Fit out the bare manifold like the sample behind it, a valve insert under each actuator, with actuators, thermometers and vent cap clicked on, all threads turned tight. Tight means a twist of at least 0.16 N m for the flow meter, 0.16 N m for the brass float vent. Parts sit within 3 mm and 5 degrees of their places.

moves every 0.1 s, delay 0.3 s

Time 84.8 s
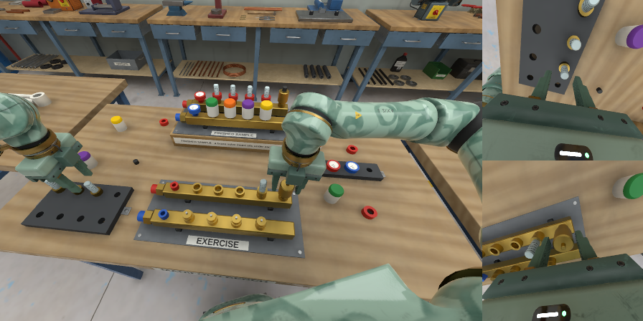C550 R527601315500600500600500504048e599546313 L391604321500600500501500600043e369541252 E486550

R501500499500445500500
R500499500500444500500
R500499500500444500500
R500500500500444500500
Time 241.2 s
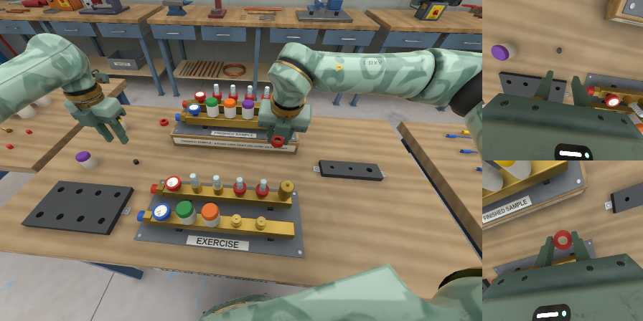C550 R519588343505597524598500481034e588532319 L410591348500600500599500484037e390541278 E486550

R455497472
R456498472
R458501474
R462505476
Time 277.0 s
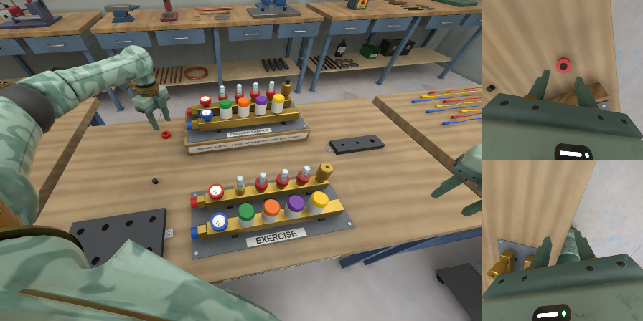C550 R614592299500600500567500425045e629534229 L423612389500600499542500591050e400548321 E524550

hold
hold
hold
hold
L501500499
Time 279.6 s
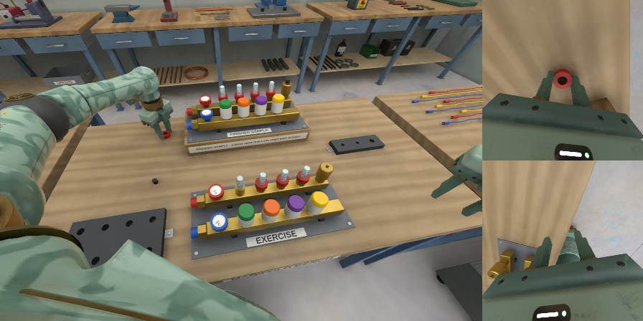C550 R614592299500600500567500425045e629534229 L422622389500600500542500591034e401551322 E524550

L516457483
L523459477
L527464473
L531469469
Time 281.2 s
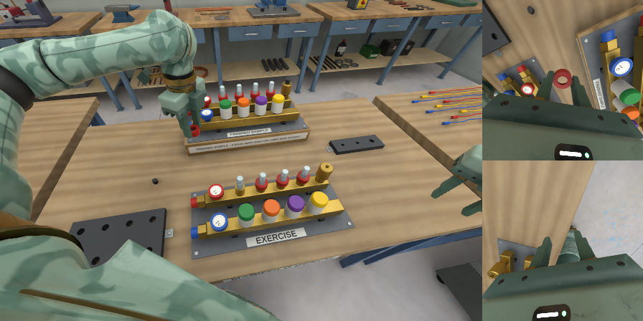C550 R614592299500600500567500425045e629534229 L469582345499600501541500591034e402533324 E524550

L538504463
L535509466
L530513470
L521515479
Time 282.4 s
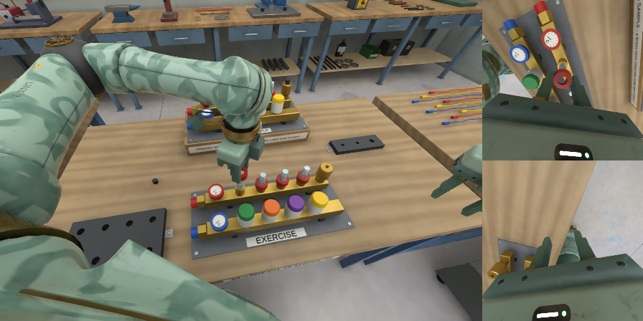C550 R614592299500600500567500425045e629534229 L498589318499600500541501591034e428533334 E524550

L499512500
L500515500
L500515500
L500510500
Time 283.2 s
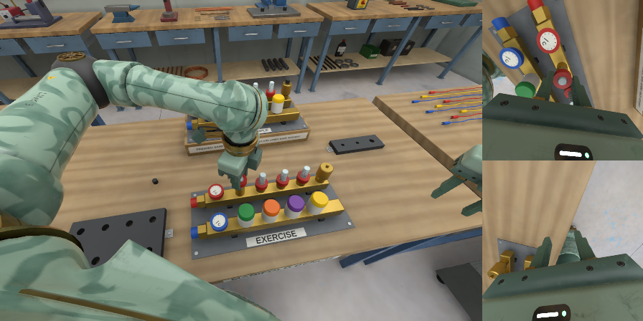C550 R614592299500600500567500425045e629534229 L498597318500600500541500591034e427539334 E524550

L500517500
L500519500
L500515499500501500511
L500508499
L500503500
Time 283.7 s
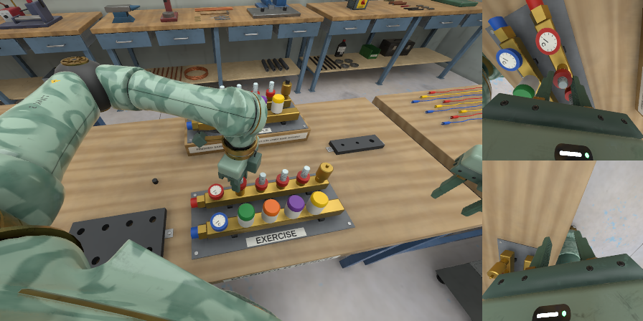C550 R614592299500600500567500425045e629534229 L498602318500600500541500591034e427543333 E524550

hold
L499498500
L496490500
L491481501
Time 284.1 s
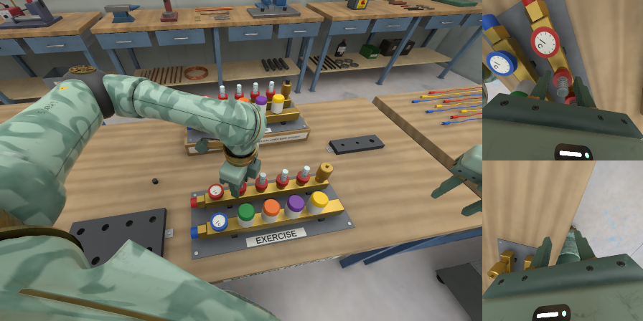C550 R614592299500600500567500425045e629534229 L498605318500600500542500591045e427545333 E524550

L478477505
L465479508500500500487
L456486510
L452492511
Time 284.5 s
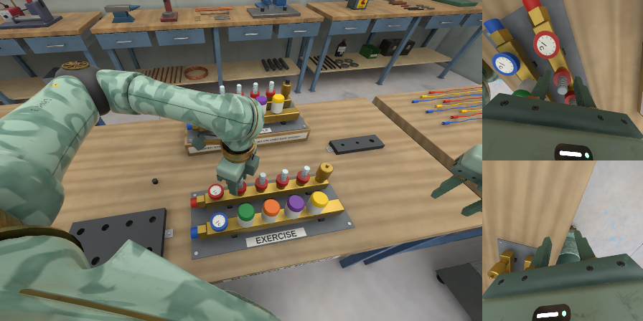C550 R614592299500600500567500425045e629534229 L495600319500600501542499591045e422540332 E524550

L451498511499500500500
L450502511
L450506511
L452509511
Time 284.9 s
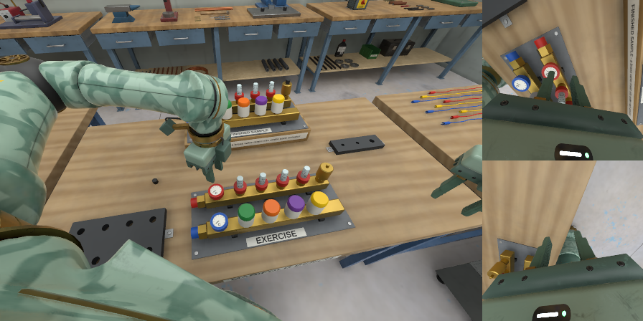C550 R614592299500600500567500425045e629534229 L476595323501600501542499591032e401538323 E524550

L453512511
L453515511
L454518510
L457522510
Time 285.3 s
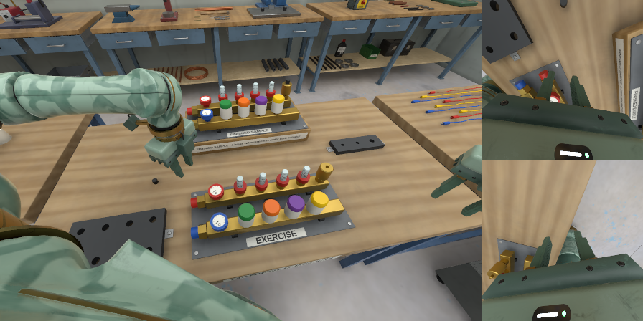C550 R614592299500600500567500425045e629534229 L455598328501600500542499591032e383539308 E524550

L463526509
L471528507500500500500
L482525505
L491519502
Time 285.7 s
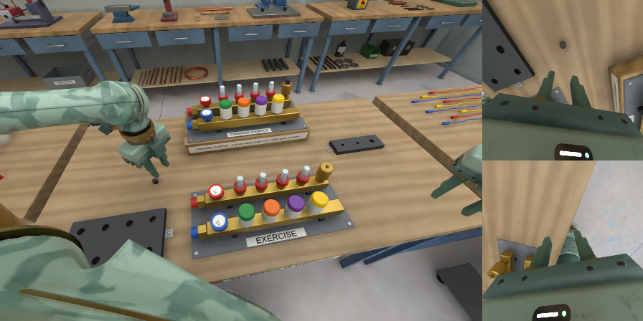C550 R614592299500600500567500425045e629534229 L436606333501600500542499591032e374538295 E524550

L497510500
hold
hold
hold
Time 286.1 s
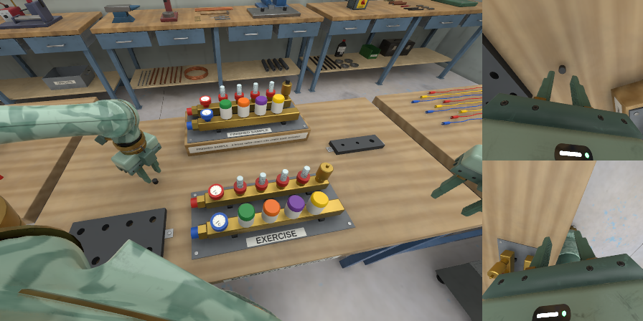C550 R614592299500600500567500425045e629534229 L429616334501600500542500591032e373539293 E524550

L499508500
L497515500499500501500
L497515500
L499511500
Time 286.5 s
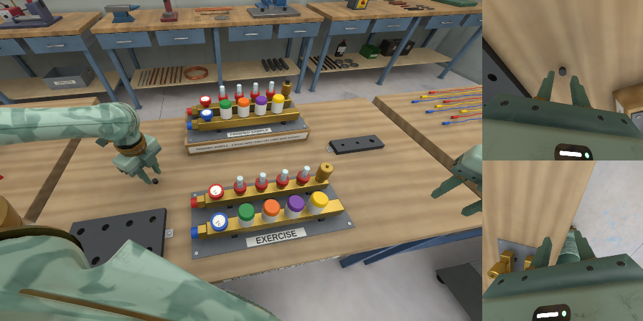C550 R614592299500600500567500425045e629534229 L429618335501600500542499591032e374539294 E524550

L500506499
L500502499
L500500500
L500499500500500500468
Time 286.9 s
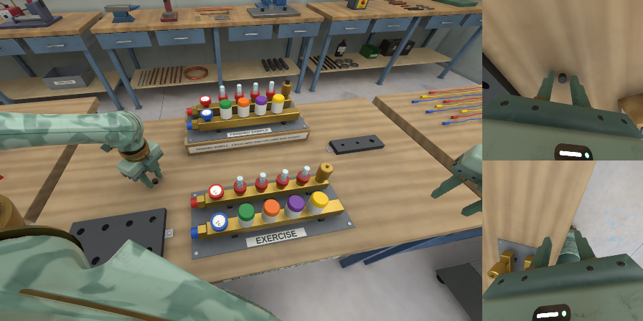C550 R614592299500600500567500425045e629534229 L428623335500600499542501591032e374540295 E524550

hold
hold
L500500500
hold
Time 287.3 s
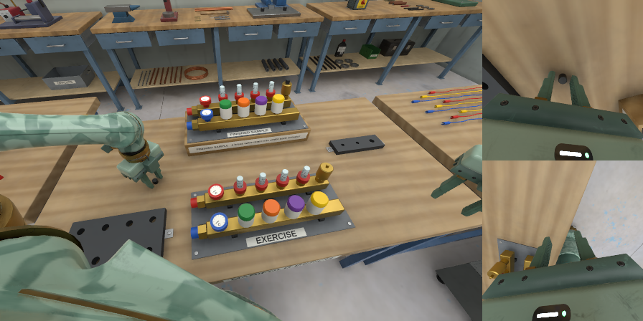C550 R614592299500600500567500425045e629534229 L429623334500600499542501591015e375540295 E524550

hold
L500496499
L501491500
L507482501
L516474502
L529471503
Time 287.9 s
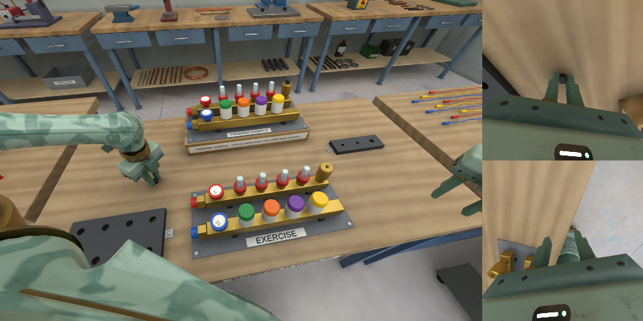C550 R614592299500600500567500425045e629534229 L429622334500600500542501591015e374540295 E524550

L541472504
L547475504
L549478503501500500500e530501536
L550481502
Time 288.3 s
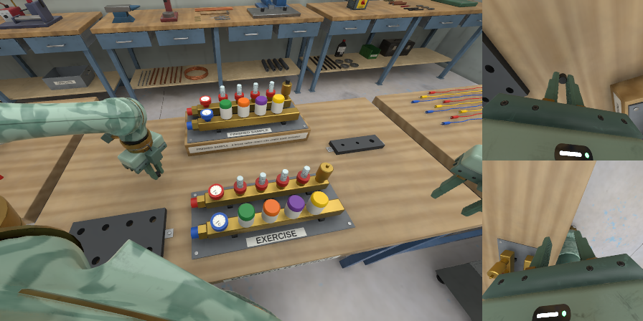C550 R614592299500600500567500425045e629534229 L438611336500600499542501591015e378541302 E524550

L551482501
L552484501
L552485500
L552487499
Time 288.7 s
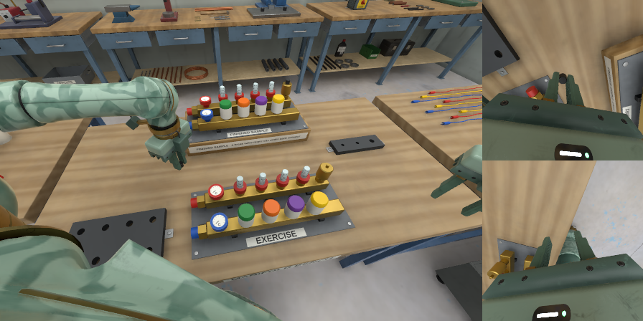C550 R614592299500600500567500425045e629534229 L459603337500600500542500591015e393541317 E524550

L552487499
L553488498
L553488498
L553490497
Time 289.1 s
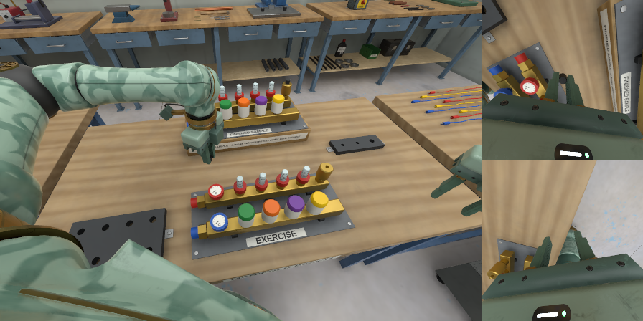C550 R614592299500600500567500425045e629534229 L481597337500600500542501591015e413539329 E524550

L553490496
L553491495501500500500
L553491495
L553492494
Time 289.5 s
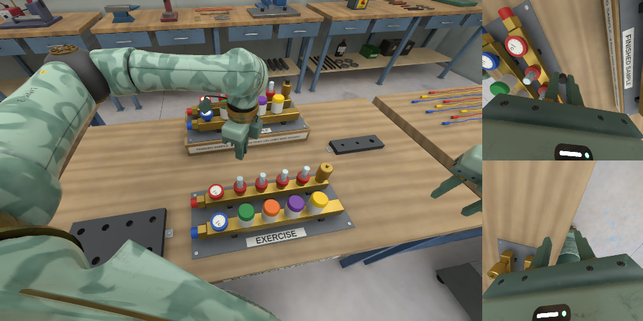C550 R614592299500600500567500425045e629534229 L504592336499600499542501591015e435535335 E524550

L553493494
L553495493
L553496493
L550498492
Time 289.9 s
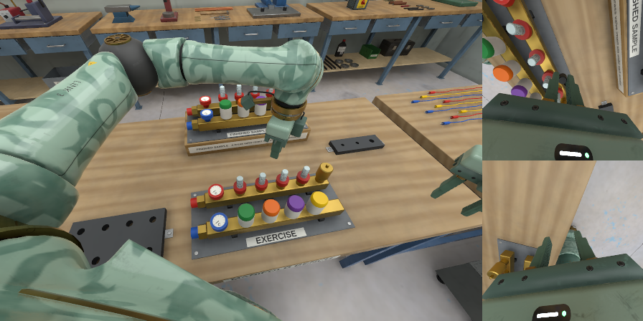C550 R614592299500600500567500425045e629534229 L527588333499600499542501591015e458532334 E524550

L544501492501500498500
L533505494
L521508497
L510506499
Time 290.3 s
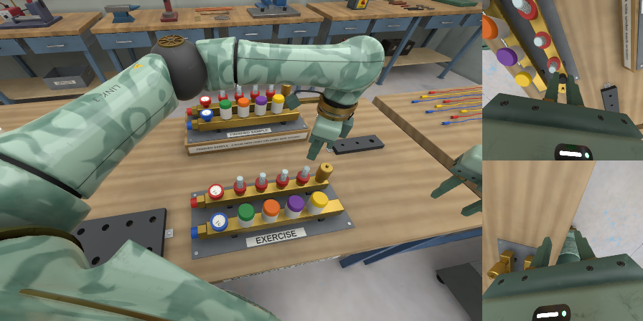C550 R614592299500600500567500425045e629534229 L549587330499600499542501591015e479532326 E524550

hold
hold
hold
hold
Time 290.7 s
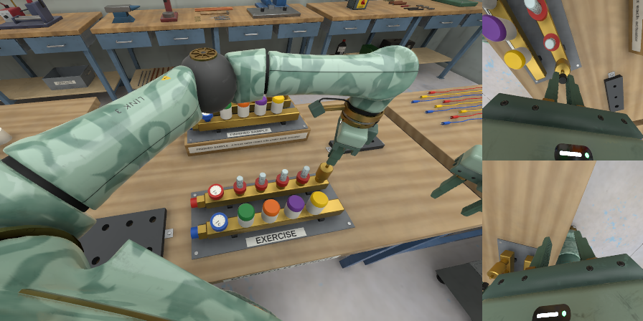C550 R614592299500600500567500425045e629534229 L557590328500600500542500591015e485534323 E524550

L499504500
L498507499
L498509499
L499509500
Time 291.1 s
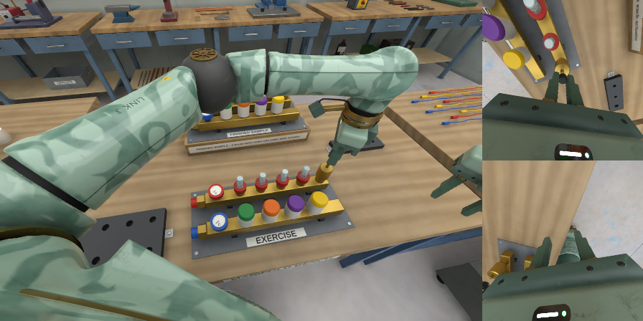C550 R614592299500600500567500425045e629534229 L557590329500600500542500591015e485534323 E524550

L500509500
L500509499
L500507499
hold
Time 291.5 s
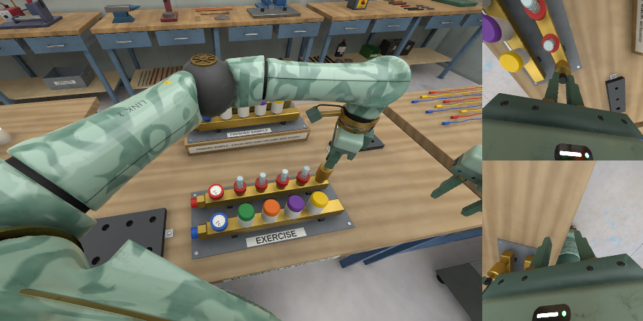C550 R614592299500600500567500425045e629534229 L557594329500600500542500591015e484537323 E524550

hold
hold
L499506500
L499510500
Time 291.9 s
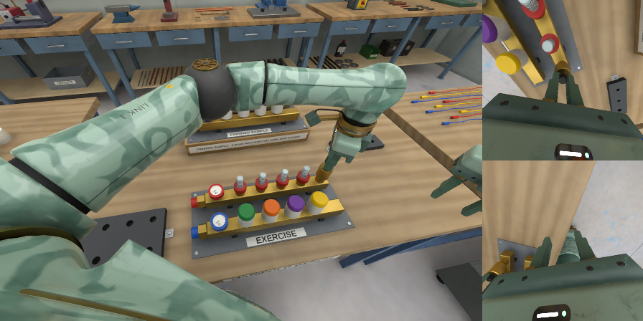C550 R614592299500600500567500425045e629534229 L557595329500600500542500591015e484538323 E524550

L499512500
L500513500500500501500
hold
hold
hold
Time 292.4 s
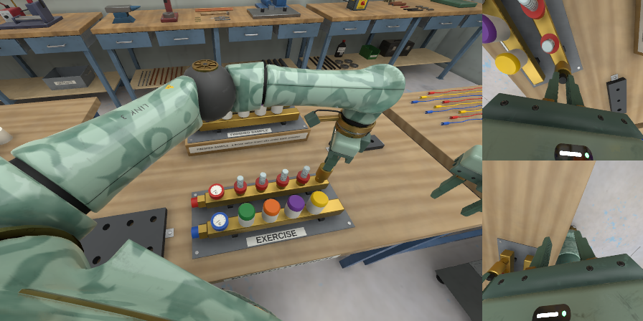C550 R614592300500600500567500425045e629535230 L557596329500600501542499591015e485538324 E524550

L500508500
L500504500
L500501500
L500498500
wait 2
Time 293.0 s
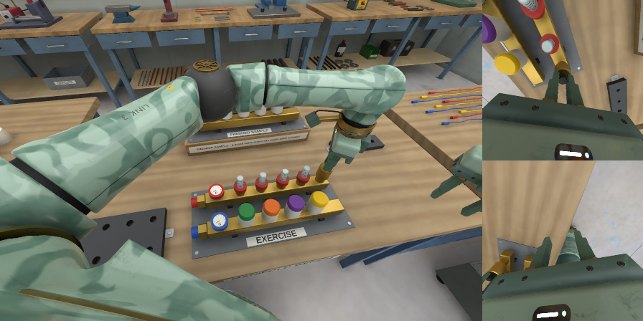C550 R614592299500600500567500425045e629534229 L557596329500600500542500591015e485538323 E524550

L500498500500500500511
hold
hold
hold
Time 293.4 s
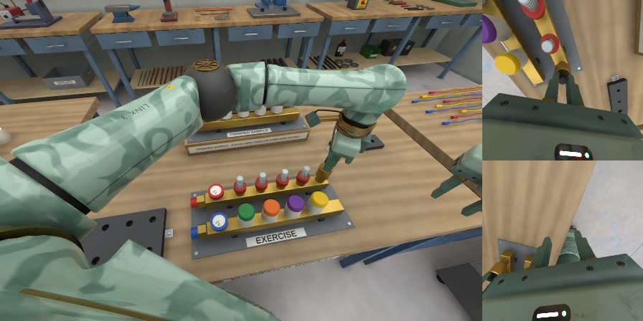C550 R614592299500600500567500425045e629534229 L557596328500600500542500591017e485538323 E524550

L499498499
L496490499
L492480500
L480473500
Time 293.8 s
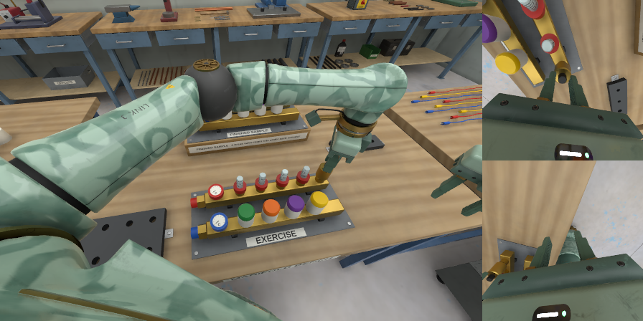C550 R614592299500600500567500425045e629534229 L557595328500600500542500591026e485538323 E524550

L468471500
L458475499
L452480499
L449485499
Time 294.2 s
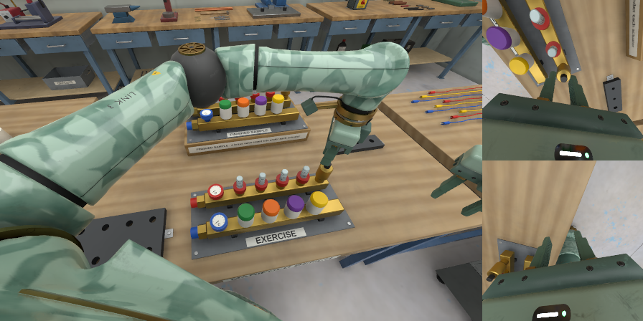C550 R614592299500600500567500425045e629534229 L549585329500600500542500591026e476531327 E524550

L448489500
L448492500
L448494499
L447495499
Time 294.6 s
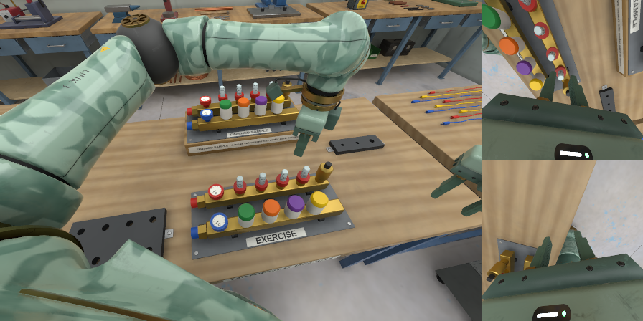C550 R614592299500600500567500425045e629534229 L529578329501600501542499591026e456525333 E524550

L447496499
L447498499
L448500499499500501500
L448501499
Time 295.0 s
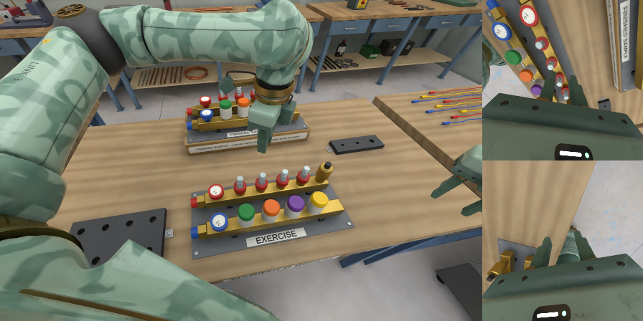C550 R614592299500600500567500425045e629534229 L507576329501600501542499591026e434524334 E524550

L447502499
L447503499
L448504499
L448506500
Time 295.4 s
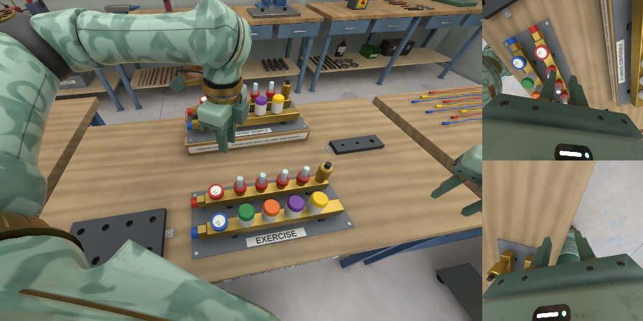C550 R614592299500600500567500425045e629534229 L488576329500600501542499591026e418525330 E524550

L449508500
L452510499499500500500
L457511499
L469513499
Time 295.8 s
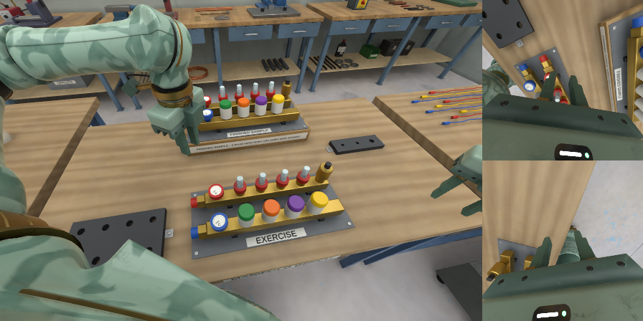C550 R614592299500600500567500425045e629534229 L463578329500600501542499591026e392530316 E524550

L481512500
L491508500
hold
hold
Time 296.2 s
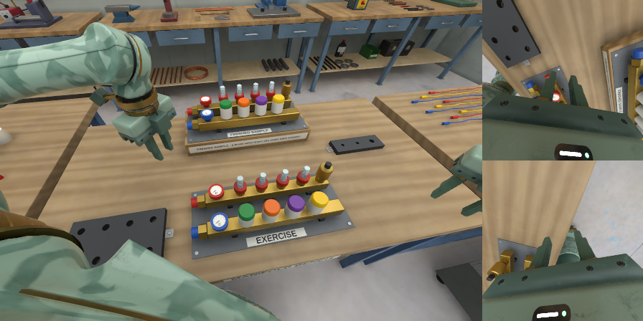C550 R614592299500600500567500425045e629534229 L449583329501600500542500591026e381534305 E524550

hold
hold
hold
hold
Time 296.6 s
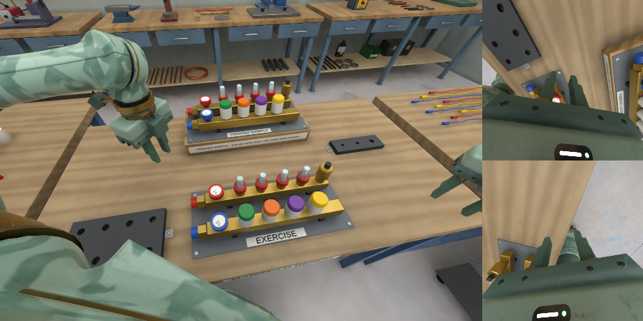C550 R614592299500600500567500425045e629534229 L448584329500600500542500591026e380534304 E524550

hold
hold
hold
hold
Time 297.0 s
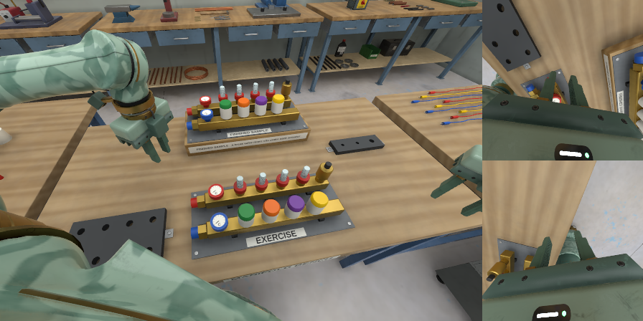C550 R614592299500600500567500425045e629534229 L449584329500600500542500591026e380534304 E524550

hold
